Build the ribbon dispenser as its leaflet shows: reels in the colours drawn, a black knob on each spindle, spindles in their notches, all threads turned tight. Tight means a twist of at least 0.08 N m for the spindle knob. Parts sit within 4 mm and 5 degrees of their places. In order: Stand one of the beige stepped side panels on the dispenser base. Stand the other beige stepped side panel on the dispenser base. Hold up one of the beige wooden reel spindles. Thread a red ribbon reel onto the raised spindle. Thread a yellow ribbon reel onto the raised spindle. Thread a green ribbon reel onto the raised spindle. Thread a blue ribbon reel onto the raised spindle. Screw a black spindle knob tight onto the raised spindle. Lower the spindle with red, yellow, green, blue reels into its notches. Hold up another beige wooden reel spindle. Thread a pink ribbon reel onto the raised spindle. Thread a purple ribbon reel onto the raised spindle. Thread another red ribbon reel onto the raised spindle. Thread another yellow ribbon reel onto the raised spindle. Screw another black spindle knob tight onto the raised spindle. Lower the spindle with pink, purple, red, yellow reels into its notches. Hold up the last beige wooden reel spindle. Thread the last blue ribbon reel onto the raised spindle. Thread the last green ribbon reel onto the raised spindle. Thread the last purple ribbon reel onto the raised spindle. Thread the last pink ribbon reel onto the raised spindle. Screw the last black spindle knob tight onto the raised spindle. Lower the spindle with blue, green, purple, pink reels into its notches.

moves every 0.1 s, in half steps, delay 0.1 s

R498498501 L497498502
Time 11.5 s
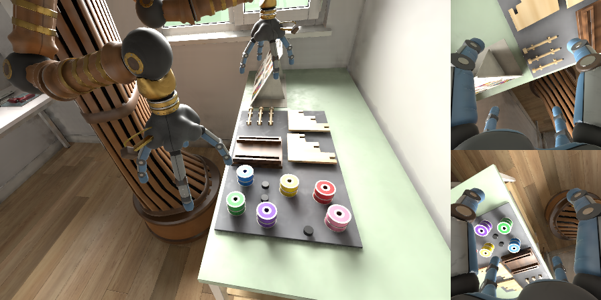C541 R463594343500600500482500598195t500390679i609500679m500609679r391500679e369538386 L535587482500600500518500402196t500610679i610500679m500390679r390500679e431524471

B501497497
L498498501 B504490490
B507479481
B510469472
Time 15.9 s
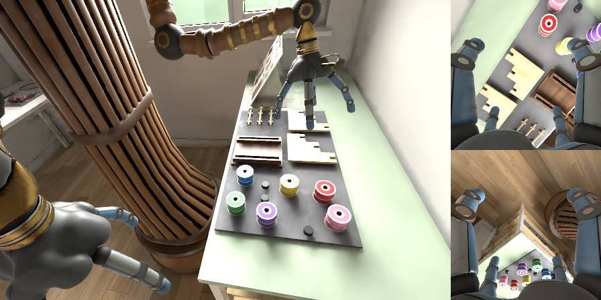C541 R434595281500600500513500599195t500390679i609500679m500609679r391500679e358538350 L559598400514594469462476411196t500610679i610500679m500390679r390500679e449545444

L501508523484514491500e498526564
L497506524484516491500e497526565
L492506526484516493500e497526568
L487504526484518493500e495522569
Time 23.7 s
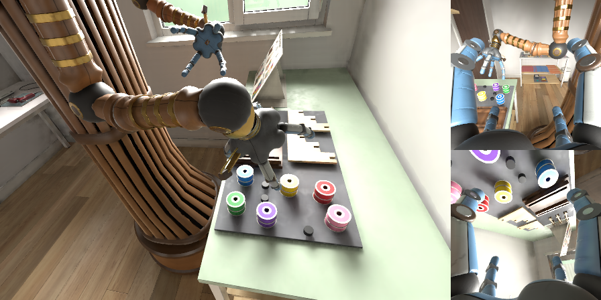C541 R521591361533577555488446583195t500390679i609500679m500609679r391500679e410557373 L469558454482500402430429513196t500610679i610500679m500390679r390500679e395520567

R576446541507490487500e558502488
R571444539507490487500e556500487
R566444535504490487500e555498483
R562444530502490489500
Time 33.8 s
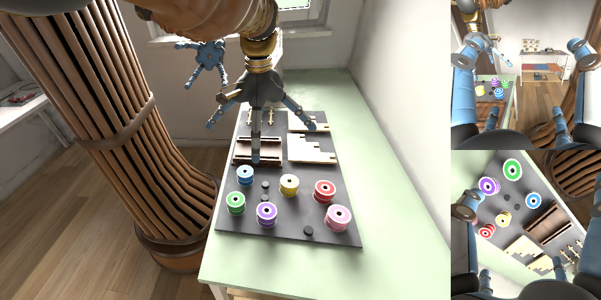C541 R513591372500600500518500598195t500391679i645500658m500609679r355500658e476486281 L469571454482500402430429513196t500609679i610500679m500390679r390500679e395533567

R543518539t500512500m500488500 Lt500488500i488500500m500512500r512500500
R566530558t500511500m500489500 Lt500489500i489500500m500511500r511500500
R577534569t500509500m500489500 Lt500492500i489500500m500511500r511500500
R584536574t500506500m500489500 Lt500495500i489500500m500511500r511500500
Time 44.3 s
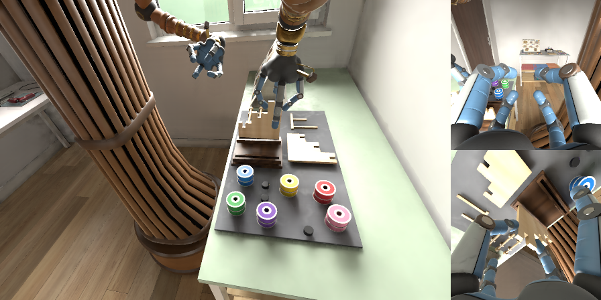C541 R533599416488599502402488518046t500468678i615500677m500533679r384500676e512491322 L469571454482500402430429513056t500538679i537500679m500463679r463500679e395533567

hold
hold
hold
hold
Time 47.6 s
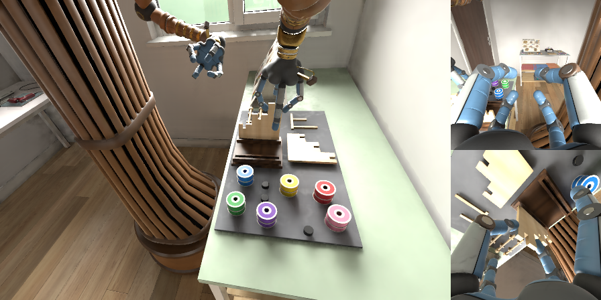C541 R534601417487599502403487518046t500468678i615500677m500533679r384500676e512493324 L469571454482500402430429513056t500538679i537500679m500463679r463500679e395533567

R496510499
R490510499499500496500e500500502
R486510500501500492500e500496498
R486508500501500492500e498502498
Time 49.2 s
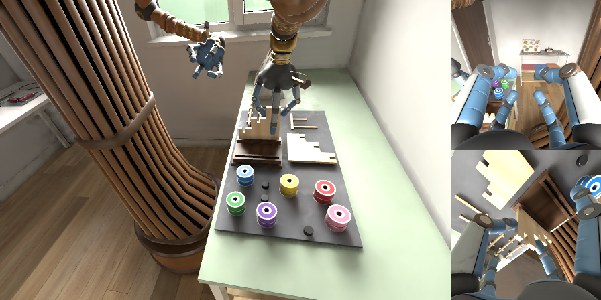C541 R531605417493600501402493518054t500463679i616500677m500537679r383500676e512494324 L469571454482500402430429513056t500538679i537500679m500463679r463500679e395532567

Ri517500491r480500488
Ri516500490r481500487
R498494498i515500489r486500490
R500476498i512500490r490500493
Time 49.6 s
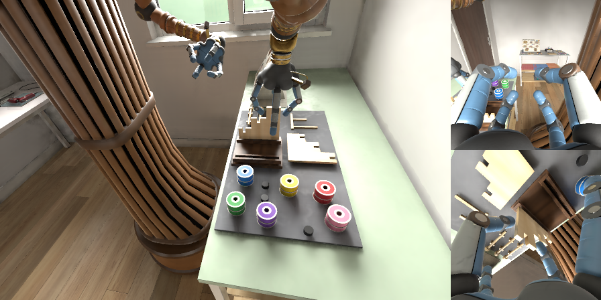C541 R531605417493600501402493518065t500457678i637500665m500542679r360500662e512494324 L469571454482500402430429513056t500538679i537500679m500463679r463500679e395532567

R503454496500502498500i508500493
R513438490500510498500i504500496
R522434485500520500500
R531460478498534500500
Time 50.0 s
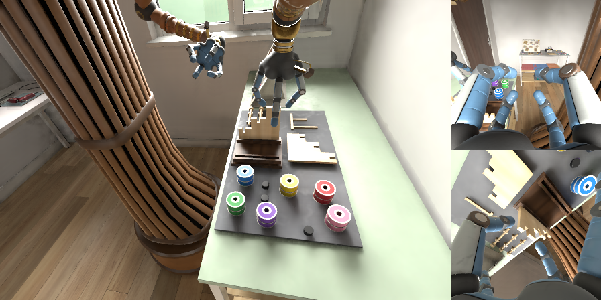C541 R534593416494600502404494526065t500457678i645500658m500542679r354500658e512488320 L469571454482500402430429513056t500538679i537500679m500463679r463500679e395532567

R539488473498544500500e494496489
R543504470498548500500i501500500r500500499
R544506470498548498500
R542506468498548498500r499500499
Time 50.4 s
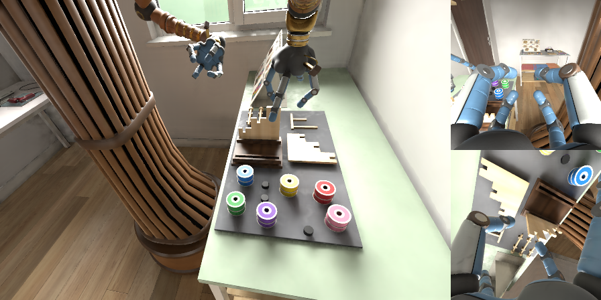C541 R544592410495600502419494558065t500457678i647500657m500542679r357500660e510489317 L469571454482500402430429513056t500538679i537500679m500463679r463500679e395532567

R542504468498548498500r497500497
R541506471498548496500r497500497
R541508471497548496500r495500496e496508497
R544506470498548498500r497500497
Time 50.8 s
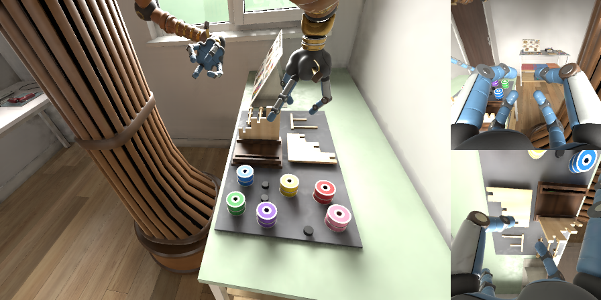C541 R554594403497600502446497584065t500457678i646500657m500542679r358500661e508491315 L469571454482500402430429513056t500538679i537500679m500463679r463500679e395532567

R544506470498546498500
R543510470498546496500r496500496
R542518468498548496500r497500497
R544532468498548498500r497500497e500520512
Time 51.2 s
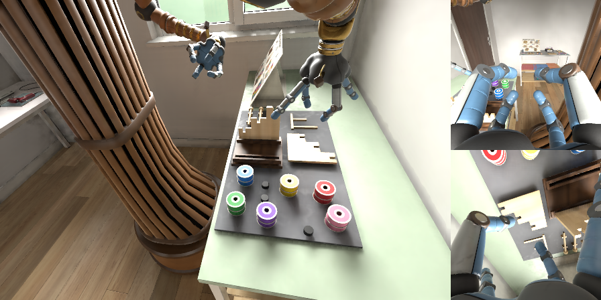C541 R564597397498600501480499598065t500457678i646500657m500542679r358500662e506495315 L469571454482500402430429513056t500538679i537500679m500463679r463500679e395532567

R544548468498546498500r497500497
R537566475497538496500r497500497
R530578480498528496500r497500497
R522582483500518498500r497500497
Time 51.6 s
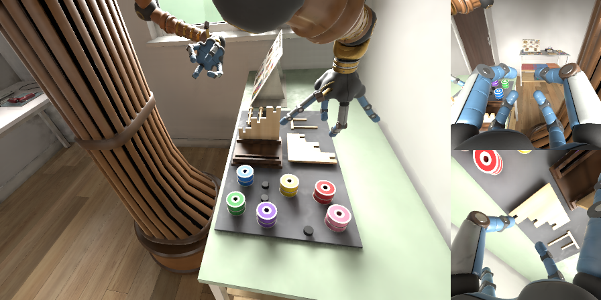C541 R573611391499600500510500600065t500457678i646500657m500542679r361500663e506503321 L469571454482500402430429513056t500538679i537500679m500463679r463500679e395532567

R516580486500512498500r497500497e498540534
R513572490499508496500r496500497e500532534
R509558493499508496500e500528530
R503534496
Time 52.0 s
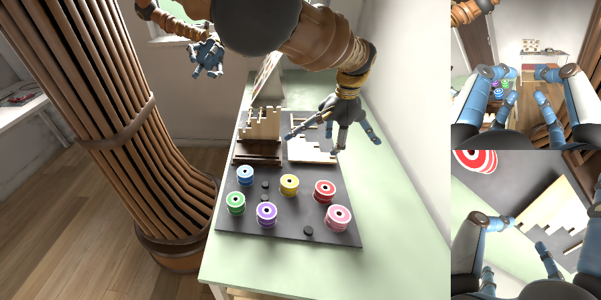C541 R577627389499600500519500598065t500457678i646500657m500542679r360500663e506511328 L469571454482500402430429513056t500538679i537500679m500463679r463500679e395532567

Rr495500496
Rr495500496
Rr496500496
R498502498
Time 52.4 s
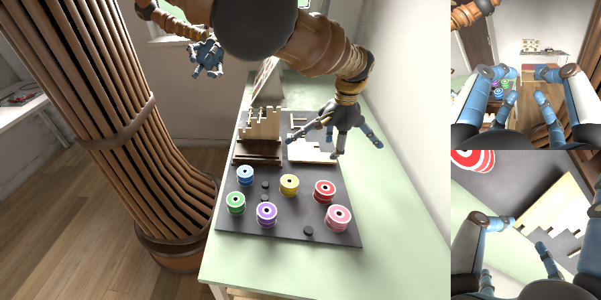C541 R577628389500600500519500598065t500457678i646500657m500542679r356500659e505512328 L469571454482500402430429513056t500538679i537500679m500463679r463500679e395532567

R498520498r497500497
R498540500r497500497
R496544501
R496538501
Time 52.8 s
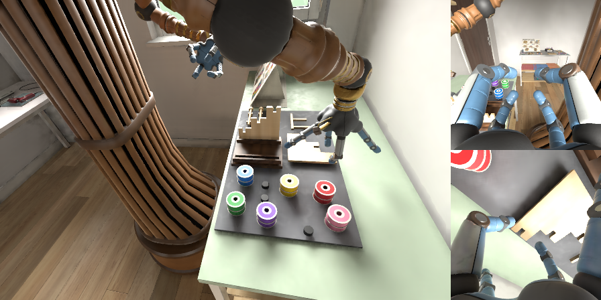C541 R577635389499600500519500598065t500457678i646500657m500542679r358500661e505516332 L469571454482500402430429513056t500538679i537500679m500463679r463500679e395532567

R496530499
R498520498r497500497
R498510498
hold
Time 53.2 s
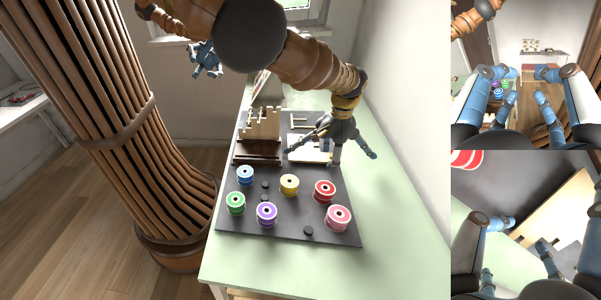C541 R577641389500600500519500598065t500457678i646500657m500542679r359500662e504518334 L469571454482500402430429513056t500538679i537500679m500463679r463500679e395532567

Rr497500497
hold
Rt500501500m500498500r494500495
Rt500507500m500492500
Rt500511500m500488500
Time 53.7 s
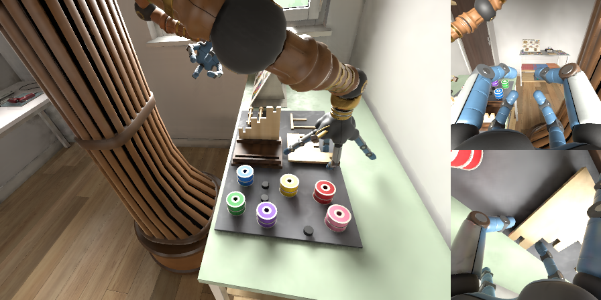C541 R577641389500600500519500598061t500459678i646500657m500540679r357500660e504518334 L469571454482500402430429513056t500538679i537500679m500463679r463500679e395532567

Rt500511500
Rt500501500i499500501m500496499r499500499
Rt500503498i497500503m500493496r502500502
Rt500506496i492500507m500488494r507500506
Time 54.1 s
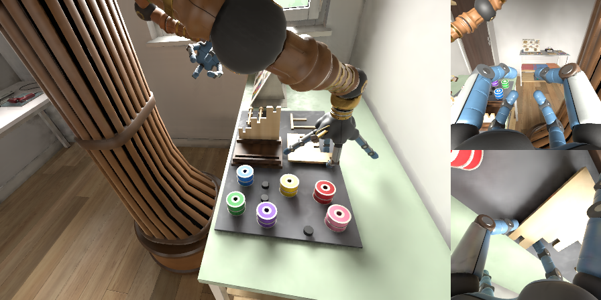C541 R577641389500600500519500598048t500465679i645500658m500533679r356500659e504518334 L469571454482500402430429513056t500538679i537500679m500463679r463500679e395532567

Ri491500507m500490496r510500508
R498496498t500507497i491500507m500490496r510500508
R498486498i492500506r508500506
R498472498i492500506r507500505
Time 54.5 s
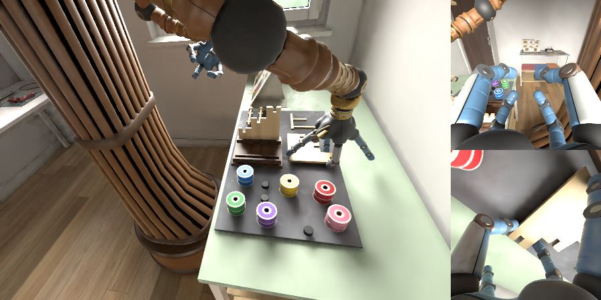C541 R577640389500600500519500598046t500466678i635500667m500532678r366500668e504518334 L469571454482500402430429513056t500538679i537500679m500463679r463500679e395532567

R496452501499500494500i492500505r504500503e506472471
R494436501497500490500
R494422499496500484500
R492416499497500478500i495500503r501500501
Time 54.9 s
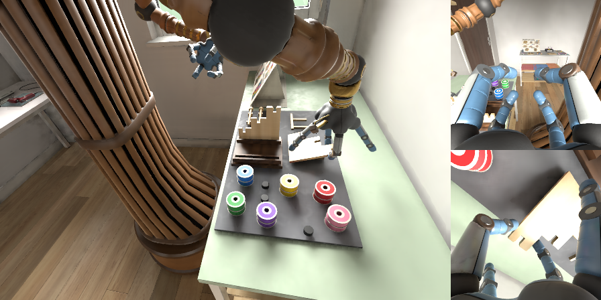C541 R576627389508600498519501598046t500466678i627500672m501532678r370500670e504511324 L469571454482500402430429513056t500538679i537500679m500463679r463500679e395532567

R488414500497500476500i494500503
R488416500495500478500e494460454
R490416499495500478500e497456460
R490416501497498478500i496500502
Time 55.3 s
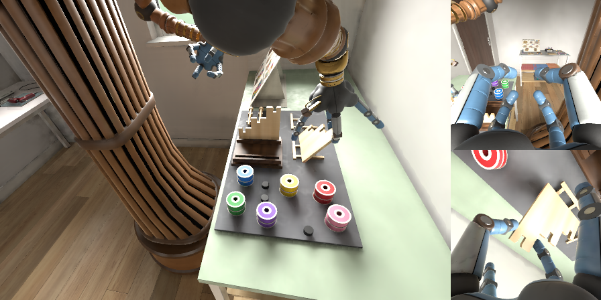C541 R575608389526596494519501598046t500466678i621500675m500532678r371500671e501502312 L469571454482500402430429513056t500538679i537500679m500463679r463500679e395533567

R486418500497492478500
R481426496497484480500
R475454493500470488500
R474482489502460498500e478462454
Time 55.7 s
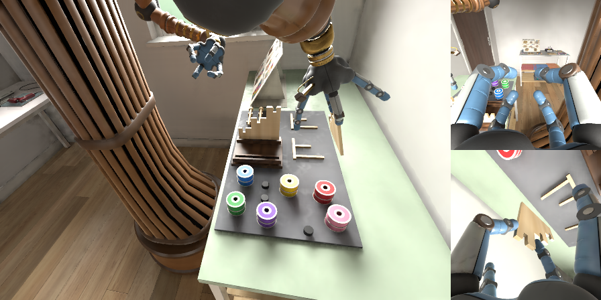C541 R572593388540592498506500600046t500466678i618500676m500532678r371500671e497495303 L469571454482500402430429513056t500538679i537500679m500463679r463500679e395533567

R474494487502456502500e480458458 L498500498
R474498487504454501500e481458462
R474498489504454501500
R474498489504456503500
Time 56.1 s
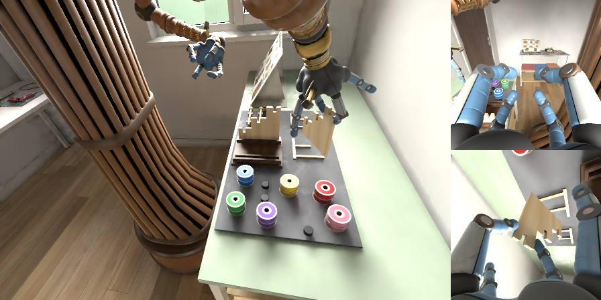C541 R566592387538592513471498596046t500467678i618500677m501532678r371500671e493486294 L469571453482500402430429513056t500538679i537500679m500463679r463500679e395533567

R474498487504456503500
R474498489504454503500
R474498489504454503500
R472498489502456504500
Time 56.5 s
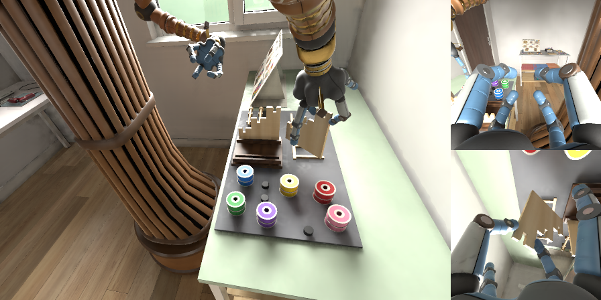C541 R561592385529592526440495580045t500467678i618500677m501531678r371500671e492475290 L469571453482500402430429513056t500538679i537500679m500463679r463500679e395533567

R465498494502456502500
R458496499504456501500
R448498503504456503500e511452505
R441498508503454504500t500506498i498500500m498492497e511462507
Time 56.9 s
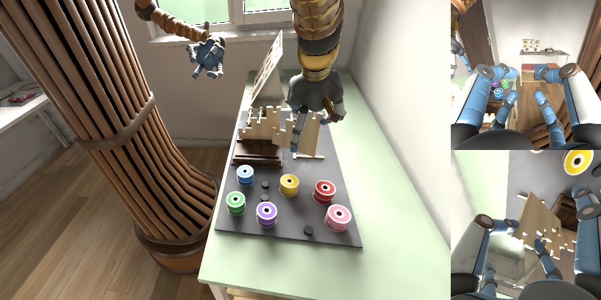C541 R551592385517592536417493556044t500467677i618500677m501531678r371500671e493465290 L469571453482500402430429513056t500538679i537500679m500463679r463500679e395533567

R435498512503454504500e504484503
R433500513503456504500e495496495
R431504511503462504500e496506497
R429508513503470504500
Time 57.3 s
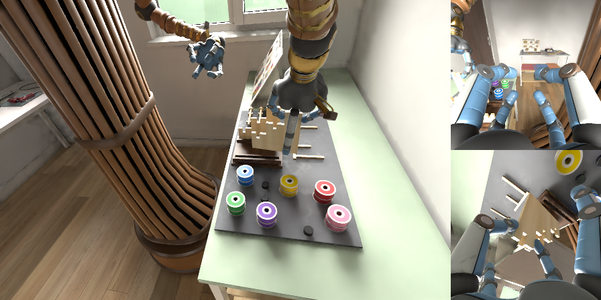C541 R536593388503591541404491526046t500467678i616500677m499532678r371500671e493462290 L469571453482500402430429513056t500538679i537500679m500463679r463500679e395532567

R441512512502484502500m500490496e482530486
R457512508e471542478
R476506503500500502500e480534486
Re496514499
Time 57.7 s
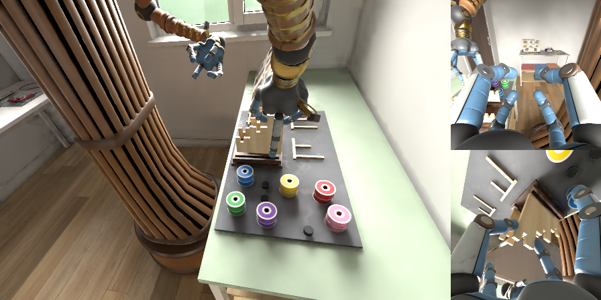C541 R527595389499591542402491519046t500467678i616500677m499533679r371500671e488469286 L469571453482500402430429513056t500538679i537500679m500463679r463500679e395533567

R498500500
hold
hold
hold
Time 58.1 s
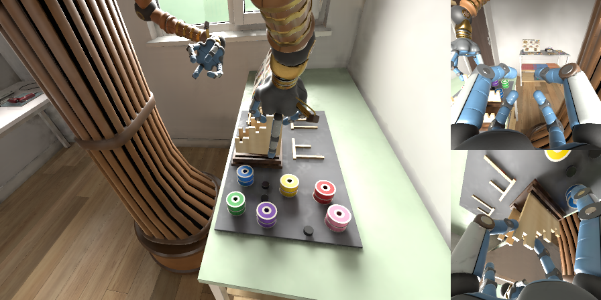C541 R527595389499591542402490519046t500466678i616500677m500533679r371500671e488469286 L469571453482500402430429513056t500538679i537500679m500463679r463500679e395533567

R496498501
R496498502
hold
hold
